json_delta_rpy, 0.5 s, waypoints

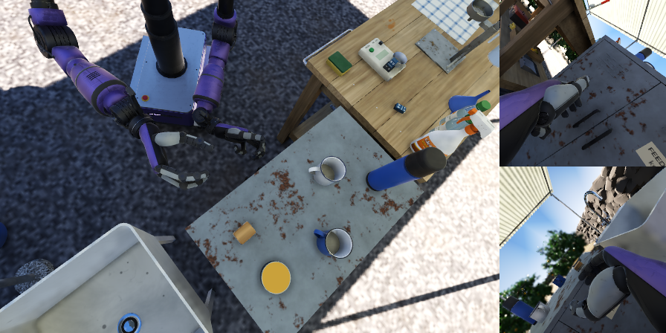R 854 368 919, 2 100 0, 100 -2 0, 66, tips 27 36 217, 37 128 219, 7 128 219, -22 129 213, -48 132 191. L 722 538 576, 93 38 0, 38 -93 0, 0, tips 112 -168 139, 40 -140 183, 8 -147 194, -23 -137 185, -41 -65 95. Camera 1107 442 1710, -30 10 -95, -8 99 13

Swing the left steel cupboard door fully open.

{"right": {"position": {"x": -0.1, "y": -0.3, "z": -0.9}, "rotation": {"roll": -0.2, "pitch": 0.0, "yaw": 0.0}, "thumb": {"thumb_x": -0.1, "thumb_y": 0.1, "thumb_z": 0.3}, "ring": {"ring_x": -0.1, "ring_y": 0.8, "ring_z": 0.0}, "little": {"little_x": 0.1, "little_y": 0.8, "little_z": 0.0}}, "left": {"position": {"x": 42.0, "y": 33.9, "z": 0.0}, "rotation": {"roll": 0.1, "pitch": 0.0, "yaw": 0.0}, "index": {"index_x": 0.0, "index_y": 0.1, "index_z": 0.0}, "middle": {"middle_x": 0.4, "middle_y": 0.2, "middle_z": 0.4}, "ring": {"ring_x": 0.8, "ring_y": -0.3, "ring_z": 0.5}, "little": {"little_x": 0.0, "little_y": 0.1, "little_z": 0.0}}}
